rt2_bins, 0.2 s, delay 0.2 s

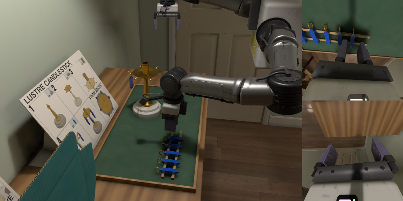R 494 -3 287, 2 3 -100, 99 15 3, 94. L 397 523 91, 5 0 -100, -5 -100 0, 30. Base. Camera 286 1350 676, 18 -84 -50, -98 -20 -3

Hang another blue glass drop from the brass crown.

0 128 128 128 128 128 128 0 128 128 128 128 128 128 174 128 128 128
